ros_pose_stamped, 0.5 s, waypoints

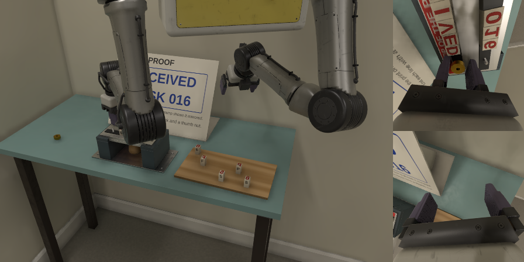R 261 -120 961, 57 0 -82, 0 -100 0, 94. L 277 290 868, 0 0 -100, -62 78 0, 32. Base. Camera -754 218 1422, 84 -16 -52, -19 -98 0
right_pose: {position: {x: 0.2613, y: -0.1203, z: 0.9610}, orientation: {x: -0.954, y: 0.002, z: -0.301, w: 0.000}}
right_gripper: {position: 0.0940}
left_pose: {position: {x: 0.2770, y: 0.2900, z: 0.8678}, orientation: {x: 0.330, y: -0.944, z: 0.001, w: 0.001}}
left_gripper: {position: 0.0323}
base: {forward: 0.0000, left: 0.0000, turn_left: 0.000}

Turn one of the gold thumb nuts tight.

right_pose: {position: {x: 0.2621, y: -0.1203, z: 0.9610}, orientation: {x: -0.954, y: 0.003, z: -0.299, w: 0.000}}
left_pose: {position: {x: 0.2775, y: 0.2898, z: 0.8683}, orientation: {x: 0.270, y: -0.963, z: 0.001, w: 0.001}}
left_gripper: {position: 0.0143}
base: {forward: 0.0002, left: 0.0003, turn_left: 0.000}
